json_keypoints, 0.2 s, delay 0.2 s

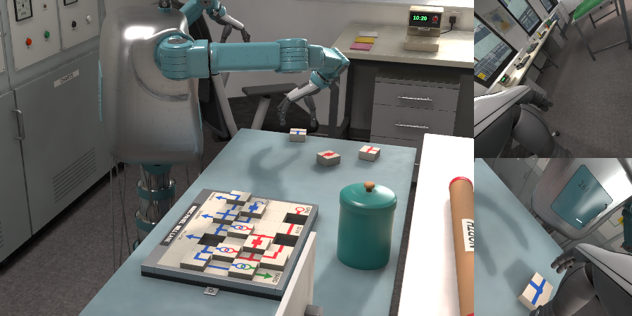R 447 -71 60, 0 0 -100, -93 37 0, 80, tips 15 -1 125, 21 94 125, 4 94 125. L 352 422 181, 0 0 -100, -97 -26 0, 96, tips 15 12 123, 21 -106 124, 4 -106 125. Base. Camera -210 -1995 789, 21 90 -39, 97 -23 1
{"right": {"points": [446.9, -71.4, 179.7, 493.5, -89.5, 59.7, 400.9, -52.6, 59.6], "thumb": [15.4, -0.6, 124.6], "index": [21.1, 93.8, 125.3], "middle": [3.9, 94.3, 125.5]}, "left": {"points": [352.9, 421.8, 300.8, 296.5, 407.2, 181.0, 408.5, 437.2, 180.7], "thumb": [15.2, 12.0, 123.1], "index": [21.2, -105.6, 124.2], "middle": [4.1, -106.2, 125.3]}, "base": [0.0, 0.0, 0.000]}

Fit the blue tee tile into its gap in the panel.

{"right": {"points": [446.7, -70.3, 150.6, 476.9, -82.1, 30.7, 416.8, -57.9, 30.6], "thumb": [15.4, 17.2, 124.6], "index": [21.1, 72.8, 125.3], "middle": [3.9, 73.9, 125.5]}, "left": {"points": [353.1, 421.8, 300.7, 296.7, 407.1, 180.8, 408.7, 437.2, 180.5]}, "base": [0.0, 0.1, 0.000]}
